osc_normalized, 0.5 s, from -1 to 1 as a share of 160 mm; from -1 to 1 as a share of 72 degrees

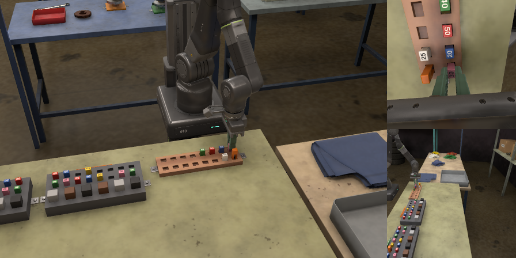R 387 55 45, -1 1 -100, -100 1 1, 12. Base. Camera 1478 -339 971, -78 18 -60, 23 97 0

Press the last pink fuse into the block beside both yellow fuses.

[0.011, -0.262, 0.234, 0.000, 0.000, 0.000, 1.00, 0.000, 0.000, 0.000]
